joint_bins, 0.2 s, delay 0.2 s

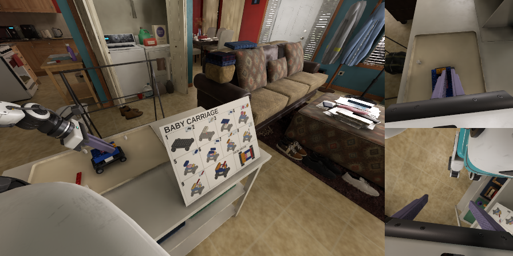R joints 114 52 -70 136 -51 104 -88, 242 -185 285, 0 0 -100, 0 100 0, 128. L joints 40 127 -83 108 -29 31 -71, 278 577 93, 50 -14 -85, -27 -96 0, 14. Torso joints 327. Base. Head 35 38. Camera 140 49 529, 65 45 -61, 57 -82 0

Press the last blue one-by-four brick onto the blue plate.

128 128 128 128 128 128 128 255 128 128 128 128 128 128 128 0 128 128 128 128 128 128
